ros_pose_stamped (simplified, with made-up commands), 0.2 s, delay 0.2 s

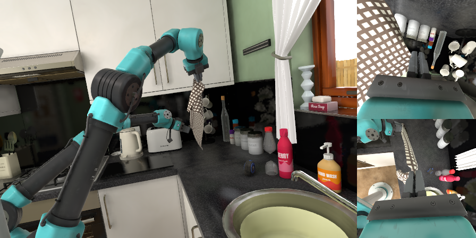R 697 -304 518, 60 31 -74, 67 -69 26, 3. L 930 -46 220, 72 -48 -50, 51 85 -7, 3. Camera -161 -808 488, 79 59 -14, 58 -80 -13
right_pose: {position: {x: 0.6973, y: -0.3035, z: 0.5178}, orientation: {x: -0.846, y: -0.392, z: -0.360, w: 0.014}}
right_gripper: {position: 0.0026}
left_pose: {position: {x: 0.9296, y: -0.0455, z: 0.2197}, orientation: {x: 0.214, y: 0.839, z: -0.165, w: 0.473}}
left_gripper: {position: 0.0029}

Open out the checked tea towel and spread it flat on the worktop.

right_pose: {position: {x: 0.6957, y: -0.3062, z: 0.5201}, orientation: {x: -0.846, y: -0.390, z: -0.363, w: 0.013}}
right_gripper: {position: 0.0003}
left_pose: {position: {x: 0.9315, y: -0.0442, z: 0.2156}, orientation: {x: 0.212, y: 0.842, z: -0.160, w: 0.470}}
left_gripper: {position: 0.0049}
